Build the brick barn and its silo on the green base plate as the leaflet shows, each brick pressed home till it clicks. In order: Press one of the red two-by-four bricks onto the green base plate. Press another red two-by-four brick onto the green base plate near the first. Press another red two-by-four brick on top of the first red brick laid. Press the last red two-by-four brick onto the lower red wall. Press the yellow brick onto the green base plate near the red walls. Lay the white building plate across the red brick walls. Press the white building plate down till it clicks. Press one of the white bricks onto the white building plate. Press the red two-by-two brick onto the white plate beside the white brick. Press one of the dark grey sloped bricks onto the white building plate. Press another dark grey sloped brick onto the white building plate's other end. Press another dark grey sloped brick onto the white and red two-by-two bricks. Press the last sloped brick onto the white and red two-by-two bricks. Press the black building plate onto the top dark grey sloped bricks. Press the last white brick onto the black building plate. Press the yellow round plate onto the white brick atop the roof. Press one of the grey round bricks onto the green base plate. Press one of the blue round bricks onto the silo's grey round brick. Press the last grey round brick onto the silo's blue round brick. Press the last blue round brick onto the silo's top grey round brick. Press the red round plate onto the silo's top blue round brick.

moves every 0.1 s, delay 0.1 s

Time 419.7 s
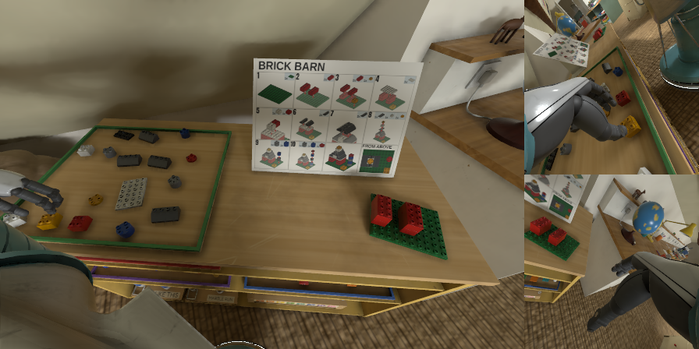C549 R614564247500600500553500585096t515488623i521606624m504606625e615545160 L373597309501600500402501481043t515483624i522424625m504424625e371536244 E532549

hold
hold
hold
hold
L501505500
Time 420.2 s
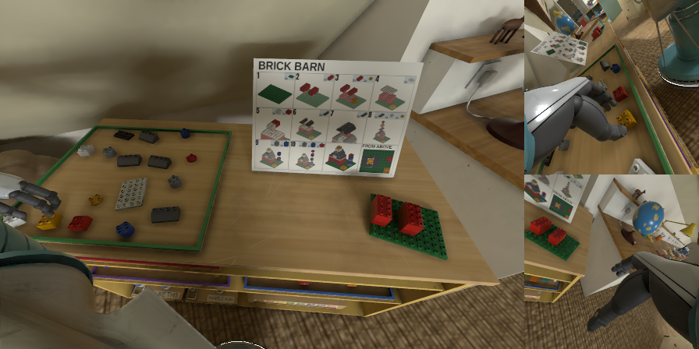C549 R614564247500600500553500585096t515488623i521606624m504606625e615545160 L372598309500600500402500481043t515483624i522424625m504424625e371536244 E532549

L501510500
L500514501500501500500
L500515500
L500513500
